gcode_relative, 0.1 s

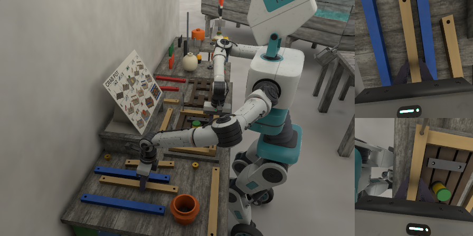R 261 150 60, 0 0 -100, 97 24 0, 33. L 435 582 17, 17 4 -99, 25 -97 0, 32. Base. Camera -17 1189 900, 35 -74 -58, -91 -43 -1

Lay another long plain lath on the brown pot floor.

T1 G91 G1 X0.0 Y0.0 Z0.0 A0.0 B0.0 C0.0 S46.1
T2 G91 G1 X0.0 Y0.0 Z0.0 A0.0 B0.0 C0.0 S17.0
